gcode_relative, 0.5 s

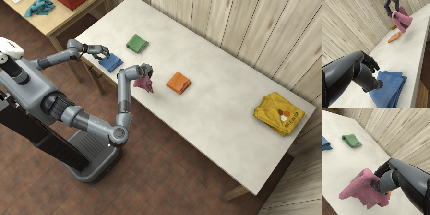R 560 -264 993, 2 0 -100, 97 26 2, 2, tips 23 43 121, 25 64 126, 6 59 125, -13 53 121. L 529 111 898, 29 -23 -93, -71 60 -37, 31, tips 17 -23 123, 26 -70 124, 6 -71 124, -15 -71 121. Base. Camera 47 -928 2230, 30 32 -90, 66 -75 -4

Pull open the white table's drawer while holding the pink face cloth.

T1 G91 G1 X-0.2 Y-0.1 Z-0.3 A0.0 B0.3 C0.4 S0.0
T2 G91 G1 X0.0 Y0.0 Z0.0 A0.0 B0.0 C0.0 S31.2
M100 (base) -12.8 0.0 0.0
